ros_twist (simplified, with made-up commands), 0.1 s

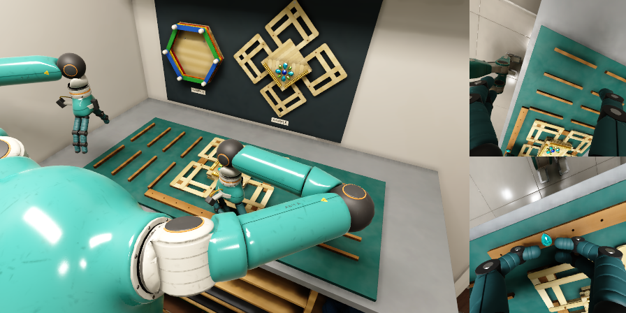R 376 -170 847, -1 0 -100, 31 95 -1, 19, tips 0 -19 130, 12 17 131, -12 18 131. L 392 338 978, 1 0 -100, 94 33 1, 126, tips 0 88 138, 12 -86 139, -12 -87 139. Base. Camera -141 -417 1507, 73 33 -60, 43 -90 2

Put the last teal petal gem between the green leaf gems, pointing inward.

right_twist: {linear: {x: -0.009, y: -0.003, z: -0.017}, angular: {x: 0.00, y: 0.00, z: 0.00}}
right_gripper: {position: 0.020}
right_thumb: {thumb_x: 0.000, thumb_y: 0.000, thumb_z: 0.000}
right_index: {index_x: 0.000, index_y: 0.000, index_z: 0.000}
right_middle: {middle_x: 0.000, middle_y: 0.000, middle_z: 0.000}
left_twist: {linear: {x: 0.000, y: 0.000, z: 0.000}, angular: {x: 0.00, y: 0.00, z: 0.00}}
left_gripper: {position: 0.126}
left_thumb: {thumb_x: 0.000, thumb_y: 0.000, thumb_z: 0.000}
left_index: {index_x: 0.000, index_y: 0.000, index_z: 0.000}
left_middle: {middle_x: 0.000, middle_y: 0.000, middle_z: 0.000}
cmd_vel: {linear: {x: 0.000, y: 0.000}, angular: {z: 0.00}}
